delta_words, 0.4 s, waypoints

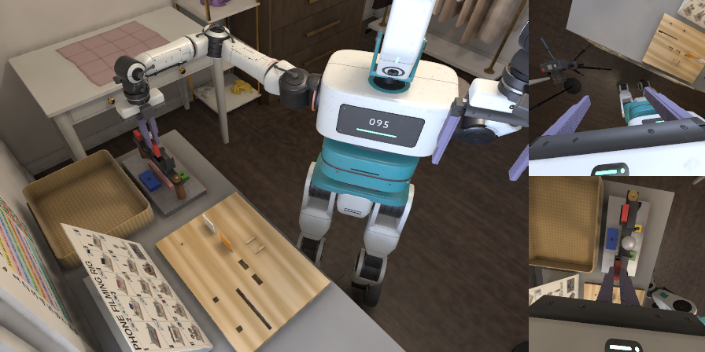R -360 797 862, 0 100 0, 77 0 64, 13. L 398 516 490, 0 100 0, -95 0 32, 128. Base. Camera 1052, -1 75 67, 100 1 0

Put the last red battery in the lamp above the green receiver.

R down 5 cw 1 close 4 L right 0
